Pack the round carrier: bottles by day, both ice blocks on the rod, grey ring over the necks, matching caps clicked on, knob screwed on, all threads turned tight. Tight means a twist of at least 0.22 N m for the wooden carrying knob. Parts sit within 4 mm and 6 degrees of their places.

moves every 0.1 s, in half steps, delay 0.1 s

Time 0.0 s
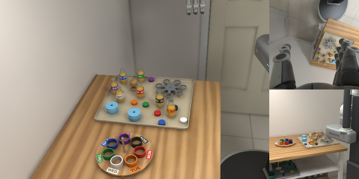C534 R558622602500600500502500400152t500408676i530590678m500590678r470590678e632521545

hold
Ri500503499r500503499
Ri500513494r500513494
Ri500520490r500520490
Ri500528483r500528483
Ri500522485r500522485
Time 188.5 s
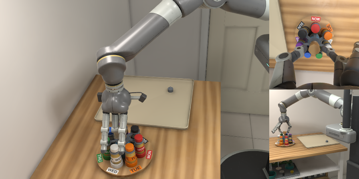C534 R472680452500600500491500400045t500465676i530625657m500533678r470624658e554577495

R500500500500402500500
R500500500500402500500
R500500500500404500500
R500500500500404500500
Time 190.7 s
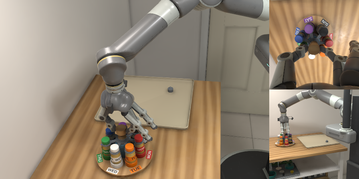C534 R472680452500600500594500465034t500470676i530614665m500527678r470613666e552579500

R500498500500590500500i500492505r500493504
R500498500500596500500i500492505r500492505
R500498500501598502500i500492505r500493504
R500498500501600502500i500492504
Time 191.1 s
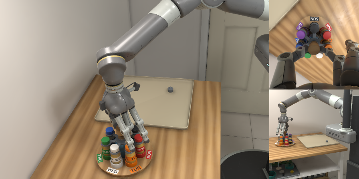C534 R472680452501600500554500416034t500470675i530605671m500527678r470604672e553578498

R501498502500600500500
R501500502500598500500r500498501
R501500502500598500500i500497501r500498501e505496491
R501498502500600500500
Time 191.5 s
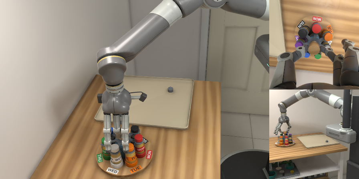C534 R472681452500600500480500402034t500470675i530597675m500527678r470599675e554576494

R500500500500602500500
R502500499500602500500
R502500499500602500500
R500500500500602500500
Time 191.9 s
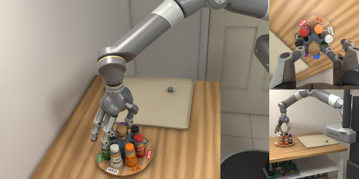C534 R472681452500600500417500445034t500470675i530595676m500527678r470598675e556576491

R502500499500604500500
R503500501500604500500
R502500499500602500500
R500500500500602500500
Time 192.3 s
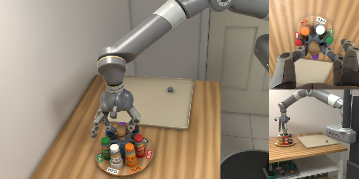C534 R472681452500600500402500521034t500470675i530595676m500527678r470598675e558575487

R500500500500604500500
R502500499500604500500
R502500499500602500500
R500500500500602500500
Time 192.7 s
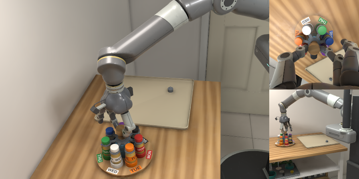C534 R472681452500600500447500585034t500470675i530595676m500527678r470598675e560575481

R500500500500604500500
R500500500500604500500
R500500500500602500500
R500500500500602500500
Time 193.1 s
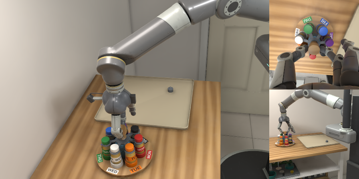C534 R472681452500600500524500597034t500470675i530595676m500527678r470598675e561577476

R500500500500602500500
R500500500500586500500e505506487
R500500500500564500500
R500500500500538500500
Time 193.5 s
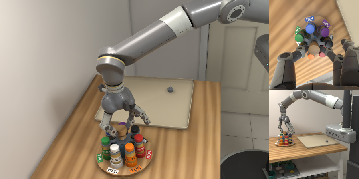C534 R472681452500600500584500555034t500470675i530595676m500527678r470598675e563578472

R500500500501514502500
hold
R500500500500500500500
hold
